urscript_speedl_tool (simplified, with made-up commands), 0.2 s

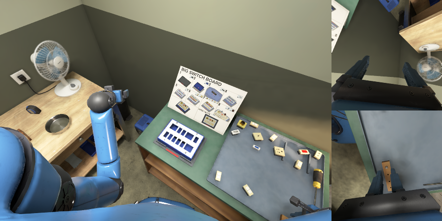R 550 787 0, 0 100 1, 55 0 83, 24. L -243 535 502, -7 62 78, -100 0 -9, 94. Base. Camera 854, 0 80 60, 100 0 0

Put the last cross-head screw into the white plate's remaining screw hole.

right: speedl(in_tool([-0.002, 0.003, 0.008, 0.00, 0.00, 0.00]), a=5)
right: rq_move(190)
left: speedl(in_tool([0.000, 0.000, 0.000, 0.00, 0.00, 0.00]), a=5)
left: rq_move(0)
set_base([0.000, 0.000, 0.00])
